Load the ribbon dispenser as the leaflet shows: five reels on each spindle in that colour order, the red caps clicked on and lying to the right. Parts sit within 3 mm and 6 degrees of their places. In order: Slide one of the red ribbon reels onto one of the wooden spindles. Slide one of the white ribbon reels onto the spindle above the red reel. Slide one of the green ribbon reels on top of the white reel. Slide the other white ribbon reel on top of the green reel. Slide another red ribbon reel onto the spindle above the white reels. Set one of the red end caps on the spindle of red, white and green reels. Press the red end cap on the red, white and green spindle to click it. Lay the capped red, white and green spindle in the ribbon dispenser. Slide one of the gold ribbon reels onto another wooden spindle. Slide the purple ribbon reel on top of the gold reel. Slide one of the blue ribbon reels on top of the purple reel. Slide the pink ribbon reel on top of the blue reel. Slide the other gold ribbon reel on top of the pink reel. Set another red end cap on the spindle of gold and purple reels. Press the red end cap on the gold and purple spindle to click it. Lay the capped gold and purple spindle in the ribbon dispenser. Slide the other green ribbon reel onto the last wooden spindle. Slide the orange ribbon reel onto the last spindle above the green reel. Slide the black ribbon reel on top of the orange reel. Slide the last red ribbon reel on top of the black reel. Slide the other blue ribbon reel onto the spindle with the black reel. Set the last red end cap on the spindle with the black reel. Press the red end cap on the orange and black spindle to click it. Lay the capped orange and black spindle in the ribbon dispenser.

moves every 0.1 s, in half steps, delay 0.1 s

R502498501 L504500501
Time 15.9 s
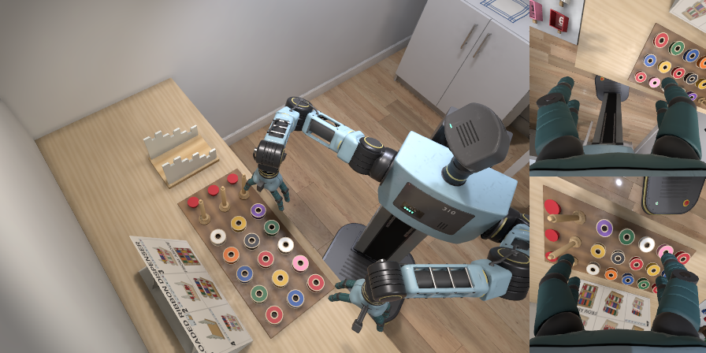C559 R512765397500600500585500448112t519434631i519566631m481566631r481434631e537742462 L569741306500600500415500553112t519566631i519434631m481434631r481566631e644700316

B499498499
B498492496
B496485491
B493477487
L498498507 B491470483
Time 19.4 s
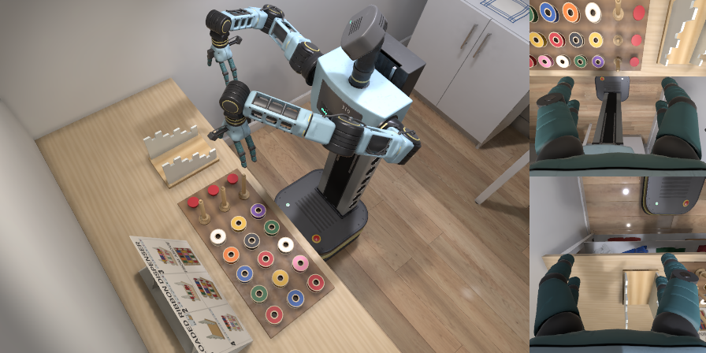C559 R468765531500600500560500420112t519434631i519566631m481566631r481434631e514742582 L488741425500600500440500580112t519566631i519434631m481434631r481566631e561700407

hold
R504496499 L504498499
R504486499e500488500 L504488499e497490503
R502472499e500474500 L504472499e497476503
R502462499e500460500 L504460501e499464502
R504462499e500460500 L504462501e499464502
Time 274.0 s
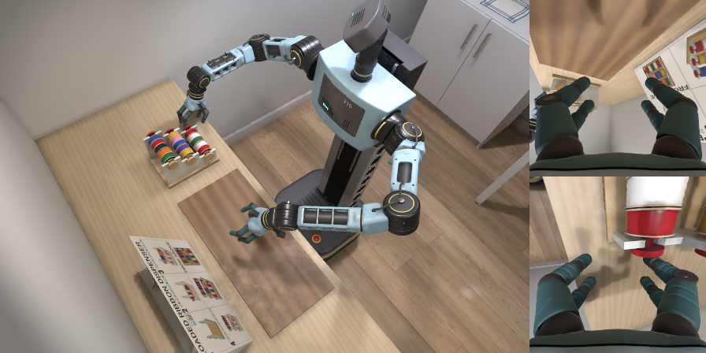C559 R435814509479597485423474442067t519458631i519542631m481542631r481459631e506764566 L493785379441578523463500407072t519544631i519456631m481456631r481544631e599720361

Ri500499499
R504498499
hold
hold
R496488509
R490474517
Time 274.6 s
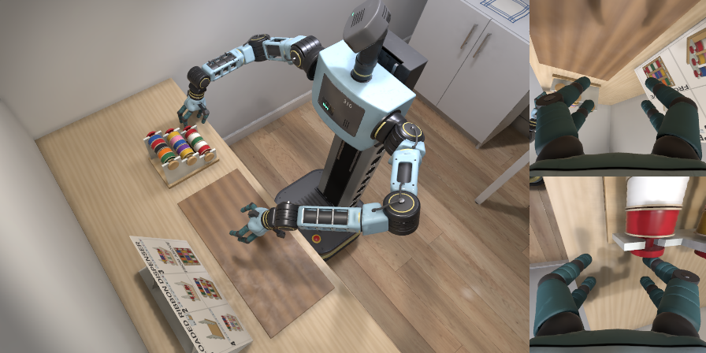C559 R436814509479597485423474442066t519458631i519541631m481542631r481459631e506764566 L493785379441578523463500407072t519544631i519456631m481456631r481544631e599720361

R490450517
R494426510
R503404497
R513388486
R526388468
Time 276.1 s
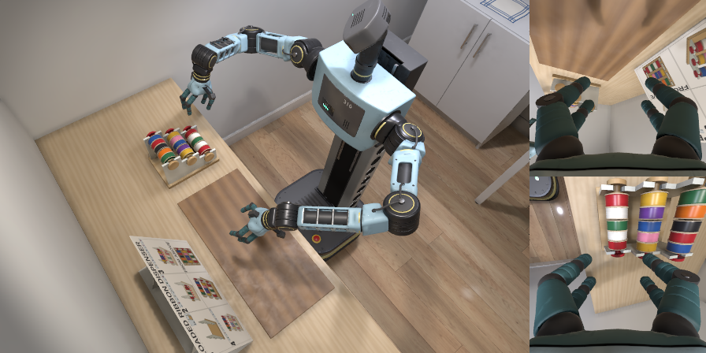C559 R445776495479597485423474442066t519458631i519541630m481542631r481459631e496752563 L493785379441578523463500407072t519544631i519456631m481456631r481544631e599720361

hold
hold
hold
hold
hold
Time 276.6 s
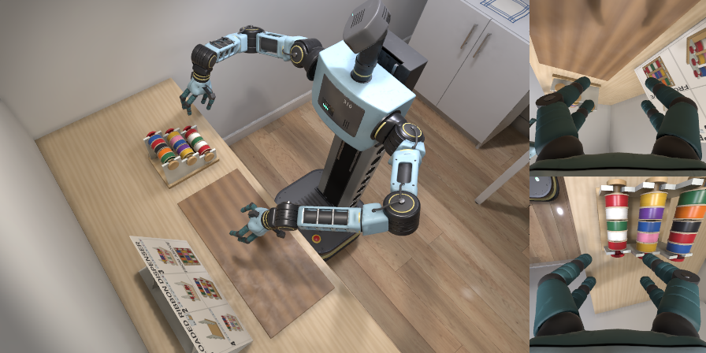C559 R445776495479597485423474442066t519458631i519541630m481542631r481459631e496752563 L493785379441578523463500407072t519544631i519456631m481456631r481544631e599720361

hold
hold
hold
hold
hold
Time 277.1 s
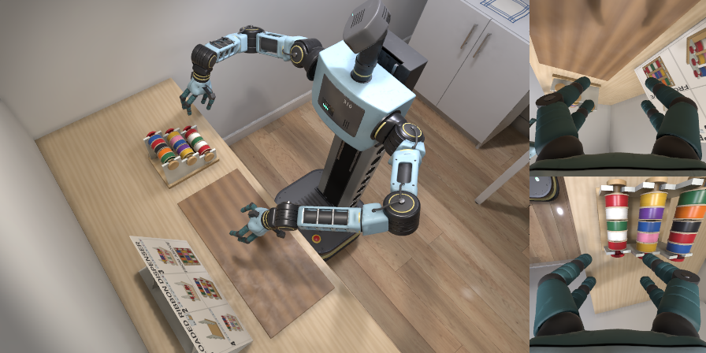C559 R445776495479597485423474442066t519458631i519541630m481542631r481459631e496752563 L493785379441578523463500407072t519544631i519456631m481456631r481544631e599720361

done
